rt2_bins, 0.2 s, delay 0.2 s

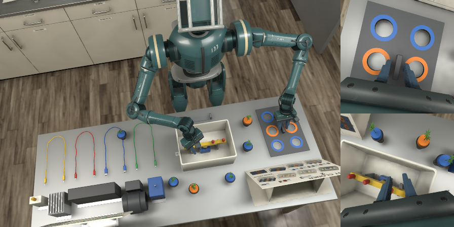R 498 -99 170, 33 19 -93, 50 -86 0, 27. L 409 423 40, 38 0 -93, 1 -100 0, 32. Base. Camera 980 -193 1617, -44 -1 -90, 15 99 -8

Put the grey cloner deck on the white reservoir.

0 163 118 121 128 127 116 102 128 128 128 128 128 128 255 128 128 128
